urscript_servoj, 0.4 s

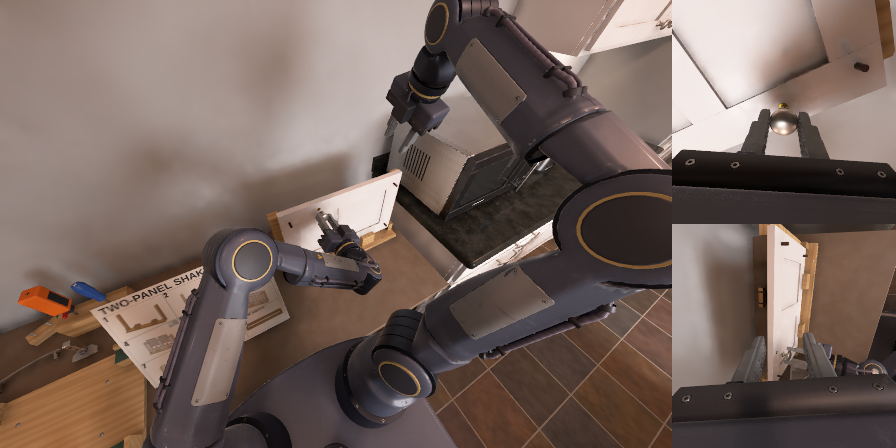R joints -25 -7 -26 75 -24 88 -106, 398 -394 1338, 36 -5 -93, -93 -13 -35, 42. L joints -48 76 24 88 -132 97 102, 467 -232 1092, 100 -1 1, 0 87 50, 30. Torso joints 586. Base. Head -29 49. Camera 41 -40 1597, 58 -31 -75, -48 -88 0
servoj([-0.4397, -0.1138, -0.4622, 1.3058, -0.4121, 1.5310, -1.8568]) # right
rq_move(158) # right
servoj([-0.8367, 1.3243, 0.4114, 1.5296, -2.3065, 1.6937, 1.7844]) # left
rq_move(184) # left
set_torso([0.586])
set_base([0.000, 0.000, 0.0000])
set_head([-0.4996, 0.8502])

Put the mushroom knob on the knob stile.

servoj([-0.8285, 1.3248, 0.4036, 1.5175, -2.3156, 1.6762, 1.7806]) # left
rq_move(255) # left
set_base([0.000, 0.000, -0.0001])
set_head([-0.5002, 0.8489])
